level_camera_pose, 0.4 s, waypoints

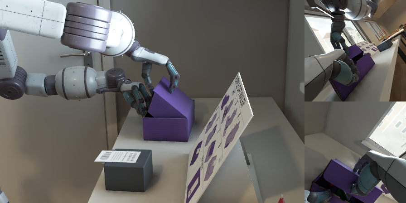R 21 384 1529, 16 99 -3, 97 -17 -17, 47, tips 21 24 153, 30 90 155, 6 91 154. L -51 495 1595, 39 74 -55, -43 67 61, 0, tips 21 -52 153, 30 -67 155, 6 -63 154. Base. Camera 543, -1 27 96, 100 4 0
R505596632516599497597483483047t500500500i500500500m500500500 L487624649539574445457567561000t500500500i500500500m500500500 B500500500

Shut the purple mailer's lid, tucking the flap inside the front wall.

R503601633531595494594468484046t501500500i500499500m500501500 L488624649538574445458567561000t500498499i500503500m500499500
